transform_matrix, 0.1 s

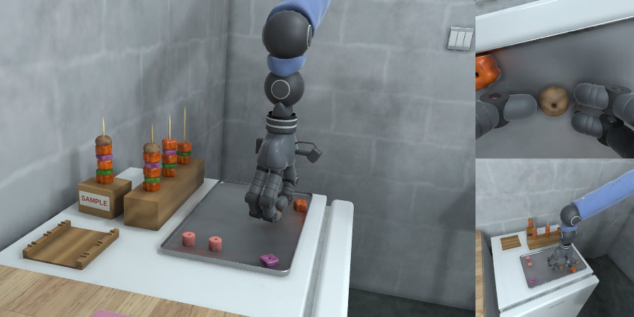R 622 -194 14, -1 0 -100, 42 91 0, 34, tips 0 -29 158, 15 27 160, -15 28 160. Base. Camera 625 708 419, 8 -95 -31, -99 -11 6
matrix: -0.909 0.417 -0.008 0.622 0.417 0.909 0.001 -0.194 0.008 -0.002 -1.000 0.014; gripper: 0.034; thumb: 0.000 -0.029 0.158; index: 0.015 0.027 0.160; middle: -0.015 0.028 0.160
base: 0.000 0.000 0.000

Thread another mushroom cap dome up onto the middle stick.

matrix: -0.909 0.417 -0.005 0.622 0.417 0.909 0.002 -0.194 0.005 0.000 -1.000 0.006; gripper: 0.033; thumb: 0.000 -0.028 0.159
